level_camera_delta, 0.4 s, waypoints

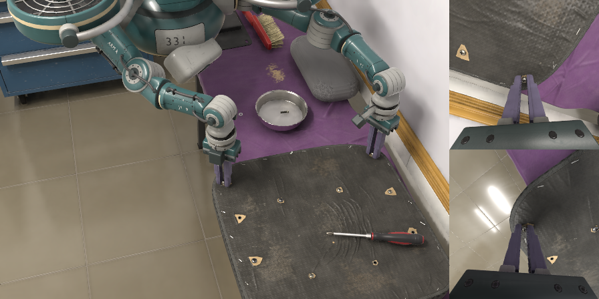R 6 1086 862, 4 100 -4, 92 -5 -40, 10. L 392 1085 958, 4 100 -4, -64 6 77, 10. Camera 1170, 1 75 66, 100 -1 0

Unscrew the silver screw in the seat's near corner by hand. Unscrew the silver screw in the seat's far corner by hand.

R499500501495390504490 L500499501495390505490
